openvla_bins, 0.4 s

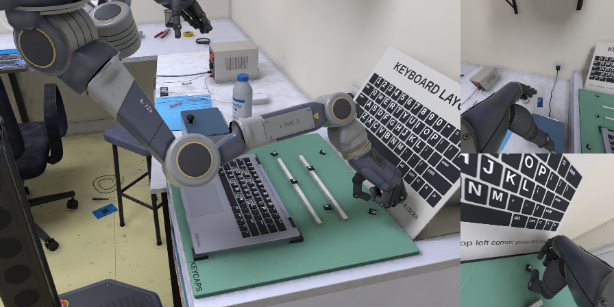R 311 109 905, 1 85 53, 90 22 -37, 12, tips 17 27 107, 17 66 108, 6 43 74, -10 40 66, -21 39 60. L -102 -338 1163, 35 92 14, -65 35 -67, 96, tips 15 12 123, 21 -106 124, 4 -106 125, -13 -107 122, -28 -104 102. Base. Camera 607, 0 -85 -53

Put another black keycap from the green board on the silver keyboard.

128 142 139 128 124 126 33 128 128 128 128 128 128 128 128 128 128 128 128 128 128 128 128 128 128 128 128 128 255 128 128 128 128 128 128 128 128 128 128 128 128 128 128 128 128 128 128
